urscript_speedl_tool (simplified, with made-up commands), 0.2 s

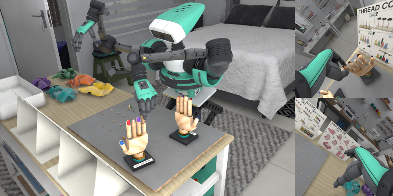R -335 319 1310, 0 100 1, -72 0 -69, 96, tips 15 -12 123, 21 106 124, 4 106 125, -13 107 122, -28 104 102. L -42 487 849, 1 100 -5, -36 5 93, 6, tips 15 -31 124, 16 -57 126, 7 -45 66, -10 -42 58, -21 -41 53. Base. Camera 1512, -3 44 90, 100 6 0

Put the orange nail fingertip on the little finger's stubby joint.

right: speedl(in_tool([0.000, 0.000, 0.000, 0.00, 0.00, 0.00]), a=5)
right: rq_move(0)
right: set_thumb([0.000, 0.000, 0.000])
right: set_index([0.000, 0.000, 0.000])
right: set_middle([0.000, 0.000, 0.000])
right: set_ring([0.000, 0.000, 0.000])
right: set_little([0.000, 0.000, 0.000])
left: speedl(in_tool([0.003, 0.001, 0.001, 0.00, 0.03, 0.27]), a=5)
left: rq_move(255)
left: set_thumb([0.000, 0.000, 0.000])
left: set_index([0.000, 0.000, 0.000])
left: set_middle([0.000, 0.000, 0.000])
left: set_ring([0.000, 0.000, 0.000])
left: set_little([0.000, 0.000, 0.000])
set_base([0.000, 0.000, 0.00])
